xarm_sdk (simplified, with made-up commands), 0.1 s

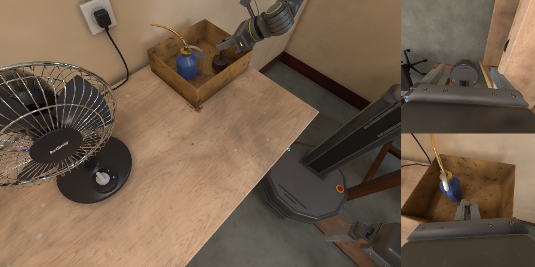R 291 -612 1009, 25 -70 -67, -94 -34 0, 10. L 600 -11 1069, 0 0 -100, 0 -100 0, 110. Camera 794 -239 1463, -38 -32 -87, -71 70 5
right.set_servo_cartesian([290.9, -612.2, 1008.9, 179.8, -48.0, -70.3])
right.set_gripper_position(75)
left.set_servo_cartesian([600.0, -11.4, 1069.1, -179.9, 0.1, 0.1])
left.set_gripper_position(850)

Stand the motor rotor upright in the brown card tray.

right.set_servo_cartesian([290.6, -610.6, 990.7, 179.9, -47.9, -70.3])
right.set_gripper_position(4)
left.set_servo_cartesian([599.7, -10.9, 1069.2, -179.9, 0.2, 0.1])
